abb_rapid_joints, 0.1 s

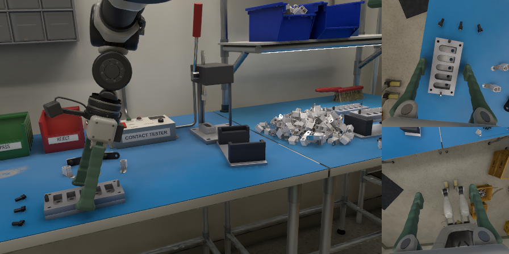R joints 162 -4 -100 98 -70 40 -165, 431 50 361, 0 0 -100, 0 -100 0, 124. L joints 112 38 -105 46 -76 -10 12, 660 601 28, -1 34 -94, 100 4 0, 101. Torso joints 429. Camera 22 592 320, 91 -32 -27, -35 -94 -5
T_ROB_R: MoveAbsJ [162.3,-3.7,-100.0,98.1,-69.7,40.3,-164.6], vmax, fine, tool0;
T_ROB_R: g_MoveTo 124.0;
T_ROB_L: MoveAbsJ [112.3,37.9,-104.9,45.6,-76.4,-10.3,12.2], vmax, fine, tool0;
T_ROB_L: g_MoveTo 101.0;
Set_torso [428.8];

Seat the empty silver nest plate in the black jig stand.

T_ROB_L: MoveAbsJ [111.5,37.7,-104.9,45.2,-75.4,-10.4,11.7], vmax, fine, tool0;
T_ROB_L: g_MoveTo 61.0;
